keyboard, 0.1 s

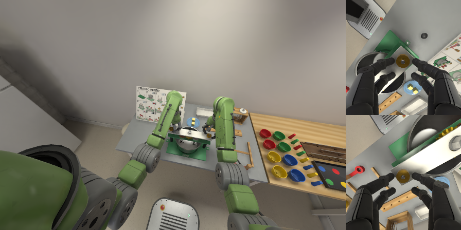R 246 643 402, 0 100 0, -73 0 68, 37, tips 19 -26 147, 18 26 147, -18 26 146, -18 -26 147. L 5 644 453, 0 100 0, -49 0 87, 37, tips 18 26 147, 18 -27 147, -18 -26 147, -18 26 146. Base. Camera 830, 0 75 66, 100 0 0

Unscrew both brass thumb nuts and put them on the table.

R> d1 s3 e12 L> s4 e12 x1
